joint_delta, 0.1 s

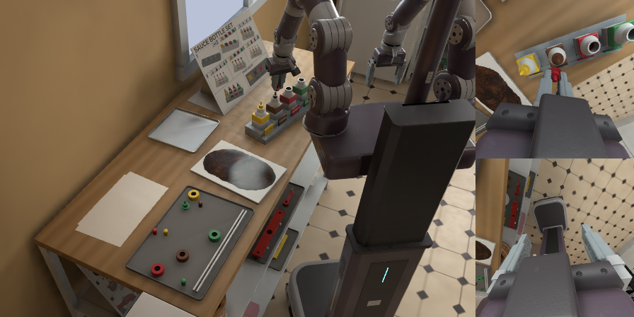R joints -18 11 14 126 0 29 18, 336 -100 262, 0 0 -100, 0 -100 0, 94. L joints 9 16 37 98 -1 20 4, 445 253 199, 16 3 -99, 22 -98 0, 15. Torso joints 878. Base. Camera -969 576 1165, 73 -9 -68, -12 -99 0

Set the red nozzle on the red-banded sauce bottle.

R500500500500502500498500 L439573474416519524464485 B500500500
